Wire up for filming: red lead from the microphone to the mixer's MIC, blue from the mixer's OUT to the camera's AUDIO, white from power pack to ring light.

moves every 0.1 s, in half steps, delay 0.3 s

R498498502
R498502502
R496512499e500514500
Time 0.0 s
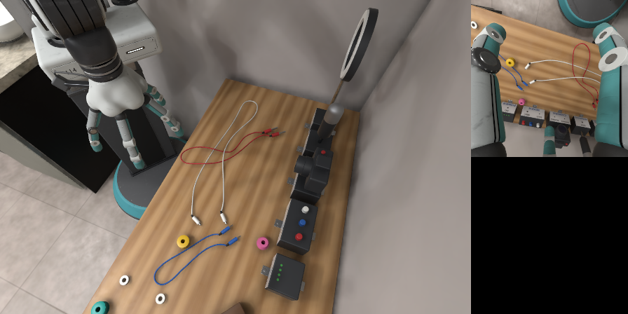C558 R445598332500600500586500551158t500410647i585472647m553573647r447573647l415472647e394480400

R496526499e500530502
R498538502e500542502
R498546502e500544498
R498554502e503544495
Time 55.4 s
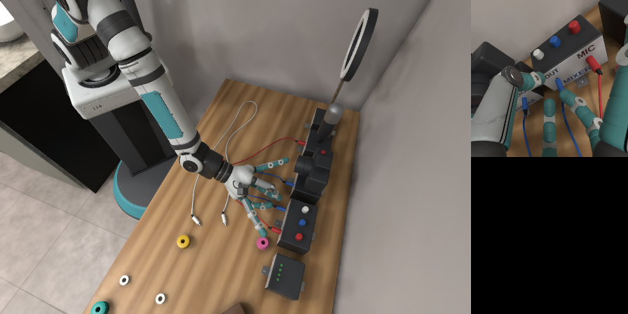C558 R525657314584545471459589518029t500478647i613464629m513518647r487518646l387463629e431544370

R507512495499504516500i500501500l499500499
R504520499l500500499
R504524501
R502520500l502501502
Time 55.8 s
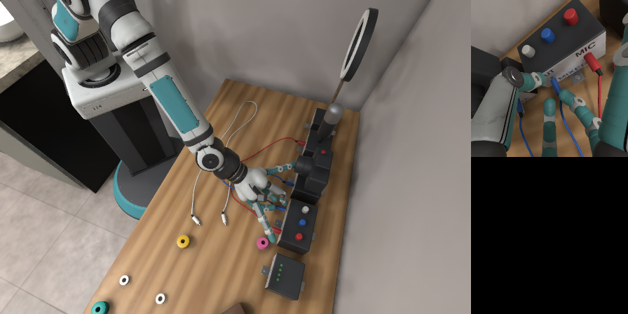C558 R528660313571565474439576524028t500478647i613463629m513518647r487518646l385463627e432543373

R500514498l503501503
R500510498t500502500m499498500r501499500l505502505
R500506498t500506500m497496500r503496500l504501505
R498506498t500509500m495493500r504494500
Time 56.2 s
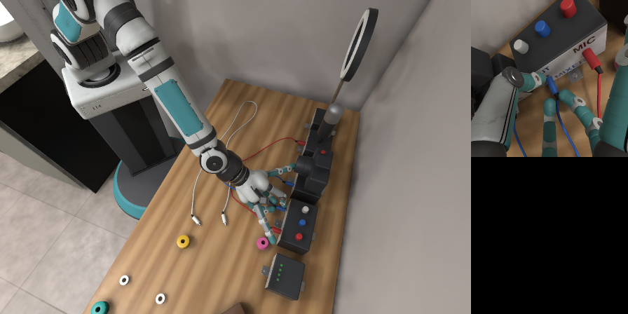C558 R529664313570567475438575524028t500478647i613464629m513518647r487518646l383462625e434545372

Rt500506500m497496500r506492500
Rt500506500m500501500r503496500
R500496500r505495499
R500492498t500503498i499500501m496497498r503498498l505501504
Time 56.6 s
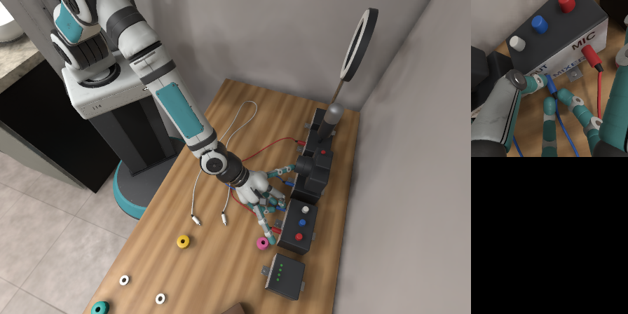C558 R529666313570567475438574524020t500483647i613464629m511515647r489515647l383462624e434546371

R502492498500502500500t500504497i496501504m494494498r504496497l506501505
R505492497i495502505
Ri494502505l507501506
Ri494502505r504497498l508501506
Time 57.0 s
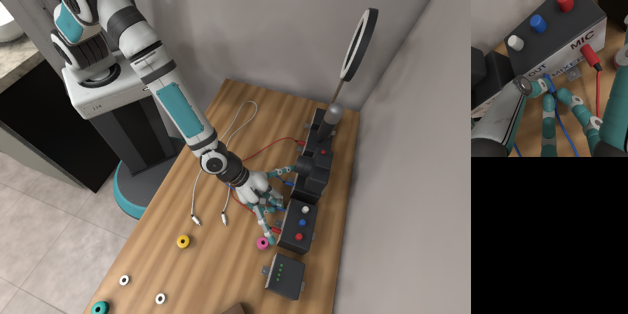C558 R528666313569567474437574524014t500488647i613464629m511514647r490511648l384463626e434546371

Rt500501500i494502505
Ri494502505m496496497l508500507
Ri496501503
R502494502497502493500t500502499i499500501m495494497r506496497l503500503
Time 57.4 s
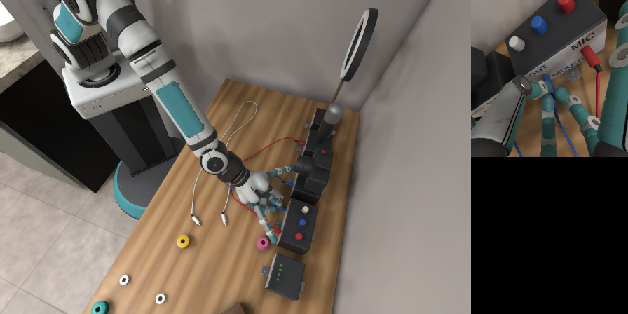C558 R528665313569568474437574523009t500492644i607465634m510512647r490510647l385465627e434545371

R501494504494500480500t500505497i499500500m493492495r507494495l506502505
R500496502488500469500i498500501l506502505
R498500500485500464500r507494496l506502504
R498500498485502464500i495502503l506502504
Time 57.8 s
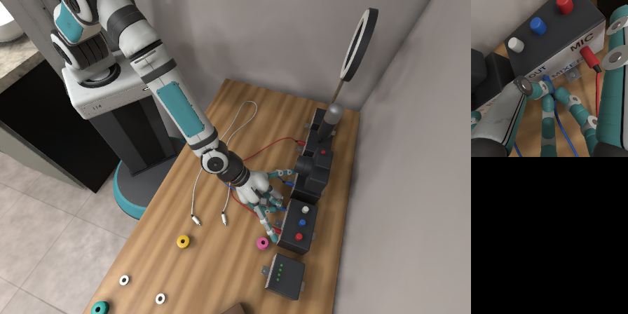C558 R529665312569567473438574524008t500493644i602467639m510511647r490510647l393465634e434545372

R503500495488502469500t500499501i495502503m494495497r505497498l507502504
R510496494491500476500t500497502i497501502m495498498r504500499l507502504
R516494493493500486500l503501502
R518492492495500493500i502499499m495498498r505499498l498499499
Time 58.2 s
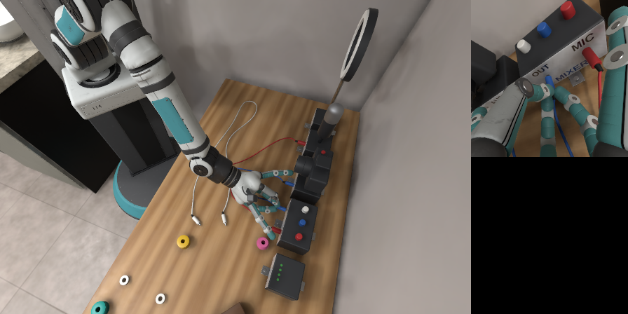C558 R528665313582548469455588517003t500497642i599467640m509509646r491507645l400468639e436549369

R520490492i503499498l496499498
R516490493i503499498l496499498
R515488495i503499498l497499498
hold
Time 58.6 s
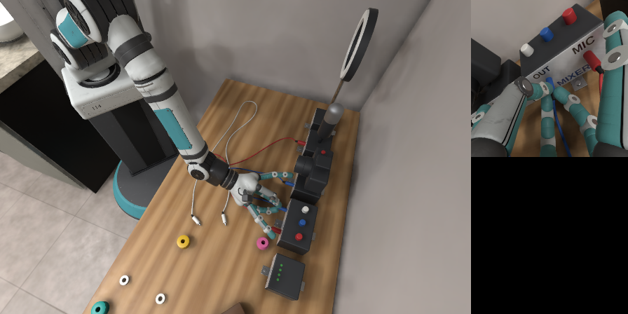C558 R529666312586539467464592514005t500494644i597468642m509509646r490508646l404469642e437553367

hold
Ri501500499
R513490495i501500499m495497498
R509492496t500496501i504499497m497500499r502501499l496498497
R504492499t500489502i509497493m501505500r499506500l491497493
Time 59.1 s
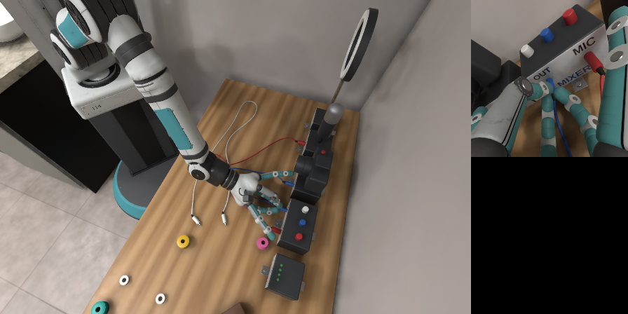C558 R529666312586539467463592515006t500494644i600467639m510510646r491508646l400468639e437553367

R500492500t500485503i511496491m503507501r497509501l489496491
R496492501m503507501r496509502l491497492
R489490504m503506501r496508502
R483486504t500498500m502505501r498503501
R476476507i501500499m500502500
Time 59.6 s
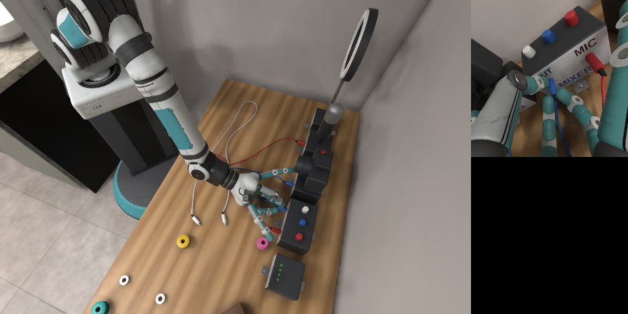C558 R529665313586538467464592514020t500482646i609464632m512514646r489514646l391465632e437552367

R474468507m499500500r501499500
R472460506m499499500
R473460502
R482474500
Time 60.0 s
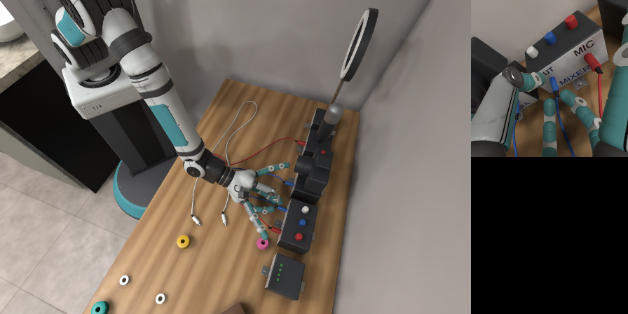C558 R526662314586538467465593514030t500478647i612463630m514519647r487519647l388463629e435550368

hold
hold
hold
R488496499510500502500t500498500m501501500r499501500
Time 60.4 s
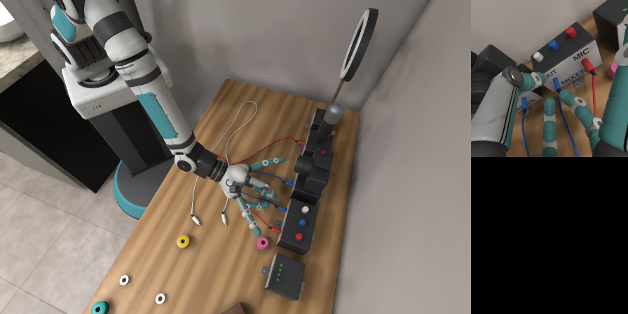C558 R522656314586537467465593514028t500478647i612463629m513518647r487518647l388463629e431544370

R478496497520500504500t500496500m503503500r497503500
R472496496527500506500
R470498496533500509500m502502500
R469498493536502512500
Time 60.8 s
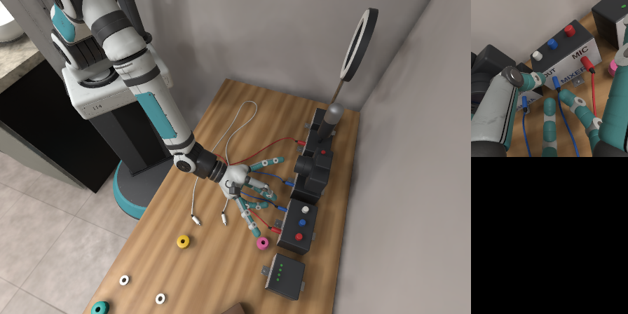C558 R521656314586539468464592516028t500478647i612463629m513518647r487518647l388463629e430543370

R467498493535504516500
R468496495531508519500
R470496498526510522500
R474496498522512523500
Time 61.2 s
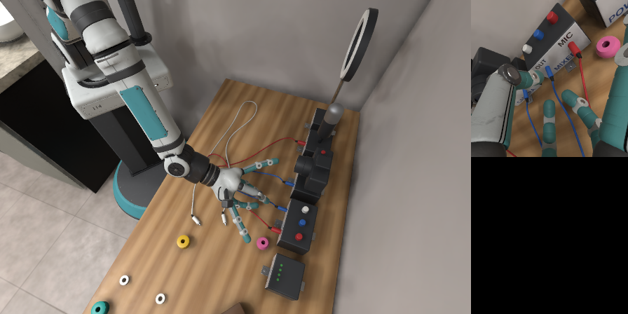C558 R515656313582553479458582540036t500474647i612463629m515521647r485521647l388463629e425539369

R474498496517516524500
R474498496513518523500
R474498498509520523500
R472498498504522521500
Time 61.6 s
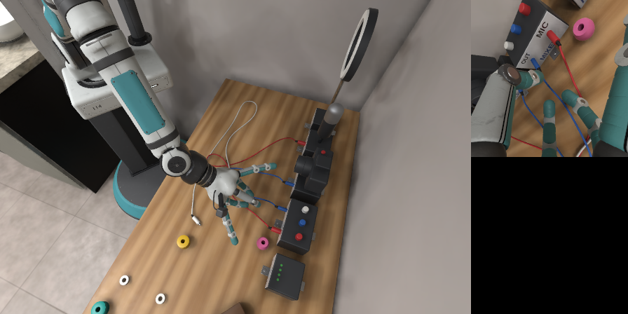C558 R508656312571568484450565557036t500474647i612463629m515521647r484521647l388463629e421536371

R468498497496524520500
R456500497483528521500
R444502496472528525500
R443506498471524518500
